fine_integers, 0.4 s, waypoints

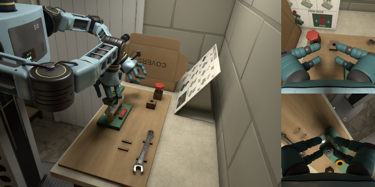R 393 -22 993, -13 -12 -98, -67 74 0, 23, tips 19 -20 109, 19 19 109, -19 20 109, -19 -20 109. L 533 193 992, 76 -7 -64, -9 -100 0, 30, tips 19 23 109, 19 -23 109, -19 -24 109, -19 24 109. Base. Camera 563 -669 1443, -4 85 -52, 99 9 7
39307,-2184,99257,10677,-27757,925,2306,1859,-2018,10884,1857,1908,10883,-1857,1972,10895,-1857,-1971,10895,53251,19279,99232,28099,-1338,13066,2967,1857,2321,10900,1857,-2267,10881,-1857,-2368,10917,-1857,2357,10894,0,0,0

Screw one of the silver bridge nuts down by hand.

41453,-2828,99251,24002,-18485,2077,2501,1859,-2097,10875,1857,2024,10917,-1857,2114,10956,-1857,-2111,10917,53249,19285,99233,28097,-1338,13064,2932,1857,2239,10866,1857,-2274,10871,-1857,-2350,10915,-1857,2339,10891,2,3,0
